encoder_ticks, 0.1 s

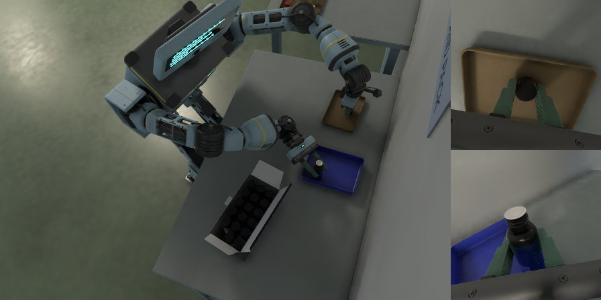R joints 131 -7 -122 70 31 -77 -65, 723 23 869, 94 -22 -27, -22 -97 0, 36. L joints 140 35 -124 63 -67 75 31, 653 341 823, 0 0 -100, 18 -98 0, 29. Torso joints 299. Base. Camera 991 -537 2136, -41 29 -86, 75 65 -14
3539,1964,662,2842,2400,1171,1309,36,3644,2445,638,2765,1290,2904,2405,29,299,0,0,2048

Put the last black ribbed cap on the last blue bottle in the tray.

3559,1972,675,2858,2410,1168,1296,33,3669,2449,643,2783,1292,2923,2417,26,299,0,0,2048
